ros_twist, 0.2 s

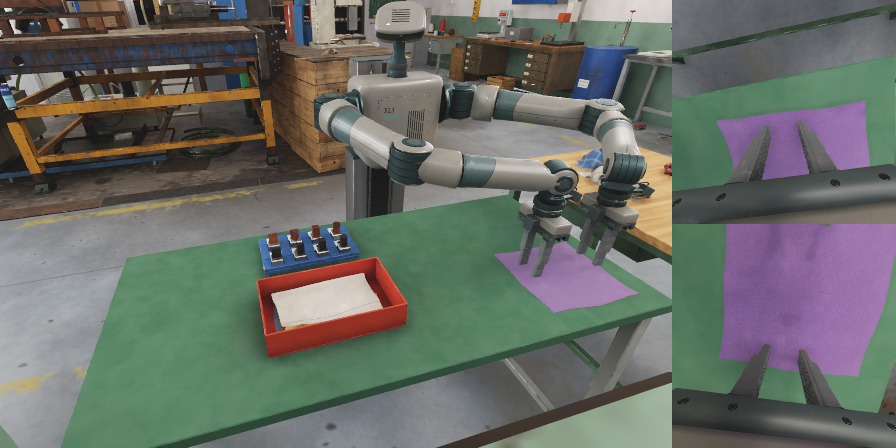R 638 159 32, 0 0 -100, 100 -5 0, 45. L 645 350 32, 0 0 -100, 100 -4 0, 44. Base. Camera 1277 -543 653, -83 22 -51, 27 96 -3

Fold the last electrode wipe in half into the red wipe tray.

right_twist: {linear: {x: 0.000, y: 0.002, z: -0.022}, angular: {x: 0.00, y: 0.00, z: 0.00}}
right_gripper: {position: 0.045}
left_twist: {linear: {x: -0.001, y: 0.001, z: -0.020}, angular: {x: -0.01, y: 0.01, z: -0.02}}
left_gripper: {position: 0.044}
cmd_vel: {linear: {x: 0.000, y: 0.000}, angular: {z: 0.00}}
